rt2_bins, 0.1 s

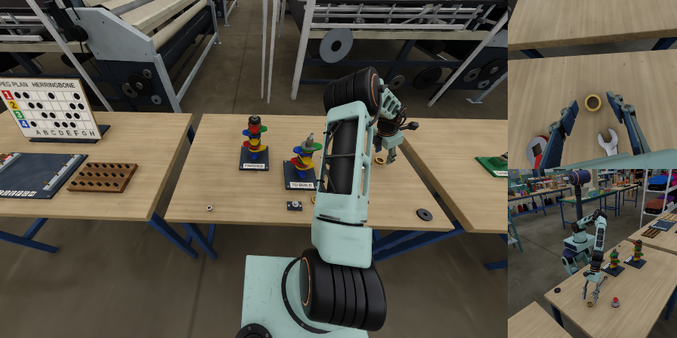R 575 -437 903, 13 -48 -87, -96 -26 0, 67. Base. Camera -5 139 1487, 62 3 -78, 5 -100 0

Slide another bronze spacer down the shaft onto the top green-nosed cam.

0 129 127 122 128 128 128 132 128 128 128
